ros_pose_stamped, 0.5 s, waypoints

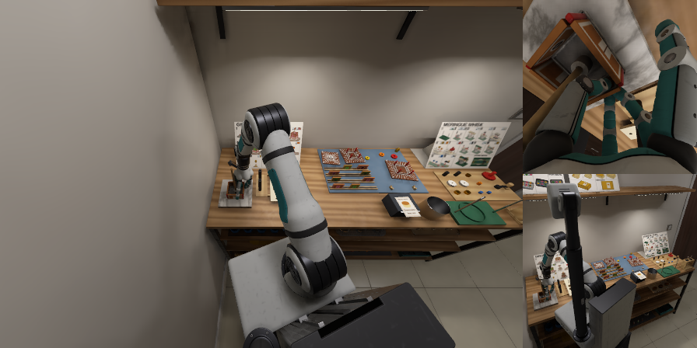R 590 53 922, -8 8 -99, -35 -93 -5, 5, tips 0 -10 146, 89 -29 145, 6 8 146, -6 8 147, -89 -29 145. Base. Camera 14 161 1761, 58 -22 -78, -35 -94 0
pose: {position: {x: 0.5903, y: 0.0532, z: 0.9219}, orientation: {x: -0.982, y: 0.179, z: 0.047, w: 0.034}}
gripper: {position: 0.0046}
thumb: {thumb_x: 0.0000, thumb_y: -0.0102, thumb_z: 0.1458}
index: {index_x: 0.0888, index_y: -0.0288, index_z: 0.1453}
middle: {middle_x: 0.0062, middle_y: 0.0081, middle_z: 0.1465}
ring: {ring_x: -0.0065, ring_y: 0.0082, ring_z: 0.1474}
little: {little_x: -0.0895, little_y: -0.0294, little_z: 0.1452}
base: {forward: 0.0000, left: 0.0000, turn_left: 0.000}

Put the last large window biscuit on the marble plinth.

pose: {position: {x: 0.5901, y: 0.0536, z: 0.9208}, orientation: {x: -0.982, y: 0.179, z: 0.047, w: 0.033}}
gripper: {position: 0.0193}
thumb: {thumb_x: 0.0000, thumb_y: -0.0191, thumb_z: 0.1458}
index: {index_x: 0.0983, index_y: -0.0318, index_z: 0.1398}
middle: {middle_x: 0.0100, middle_y: 0.0143, middle_z: 0.1463}
ring: {ring_x: -0.0110, ring_y: 0.0145, ring_z: 0.1470}
little: {little_x: -0.0985, little_y: -0.0324, little_z: 0.1397}
